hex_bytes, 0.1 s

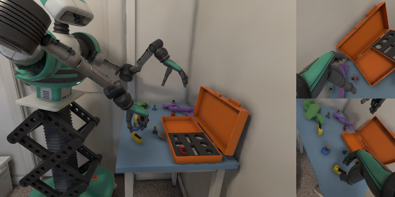R -42 353 647, -1 100 -1, 80 1 59, 34, tips 15 23 124, 24 71 125, 7 72 125, -10 40 66, -21 39 59. L 144 198 856, 0 100 0, -100 0 8, 96, tips 15 12 123, 21 -106 124, 4 -106 125, -13 -107 122, -28 -104 102. Base. Camera 1175, 1 31 95, 100 -3 0

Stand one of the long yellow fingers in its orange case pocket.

8027FF822800800800AA87FE80E8008007E68008007E6800800800800800800800800800800800800800000800800800800800800800800800800800800800800800800800800
